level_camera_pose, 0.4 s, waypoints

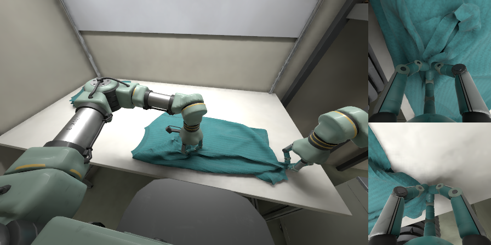R 430 471 235, 0 100 0, 33 0 -94, 0, tips 0 -11 144, 5 3 142, -5 5 142. L 26 475 311, 0 100 -1, -33 0 94, 1, tips 0 10 143, 7 -4 142, -6 -4 142. Base. Camera 503, 0 70 72, 100 0 0
R607618309500600500533500406000t500500500i500500500m500500500 L506619328500600499467500594001t500500500i500500500m500500500 B500500500

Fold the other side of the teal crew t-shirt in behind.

R607619309500600500533500406025t500525483i474485477m526483476 L507619329500600500467500594000t500501498i499500498m500500498
